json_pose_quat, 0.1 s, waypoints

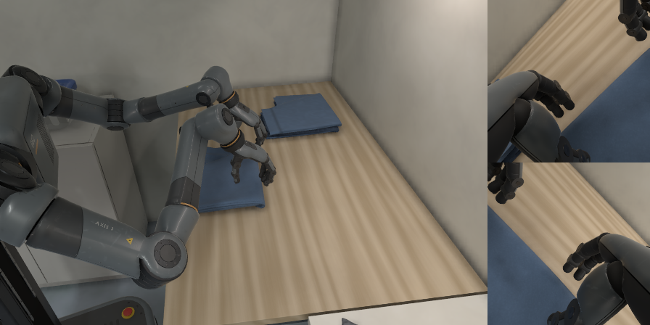R 596 -35 75, -10 1 -99, 99 -10 -10, 58, tips 17 10 123, 27 84 125, 6 84 124, -16 84 121. L 651 134 74, -9 5 -99, -89 45 11, 58, tips 17 -10 123, 27 -84 125, 6 -84 124, -16 -84 121. Base. Camera 304 -788 705, 28 76 -58, 93 -37 -4
{"right": {"position": [0.596, -0.035, 0.075], "rotation": [0.039, -0.742, -0.668, 0.032], "gripper": 0.058, "thumb": [0.017, 0.010, 0.123], "index": [0.027, 0.084, 0.125], "middle": [0.006, 0.084, 0.124], "ring": [-0.016, 0.084, 0.121]}, "left": {"position": [0.651, 0.134, 0.074], "rotation": [0.026, 0.523, -0.851, -0.047], "gripper": 0.058, "thumb": [0.017, -0.010, 0.123], "index": [0.027, -0.084, 0.125], "middle": [0.006, -0.084, 0.124], "ring": [-0.016, -0.084, 0.121]}, "base": [0.000, 0.000, 0.000]}

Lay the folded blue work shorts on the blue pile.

{"right": {"position": [0.599, -0.039, 0.057], "rotation": [0.039, -0.742, -0.668, 0.031], "gripper": 0.057, "middle": [0.006, 0.085, 0.125]}, "left": {"position": [0.654, 0.132, 0.065], "rotation": [0.025, 0.523, -0.851, -0.046], "thumb": [0.017, -0.009, 0.123], "index": [0.027, -0.085, 0.125]}}
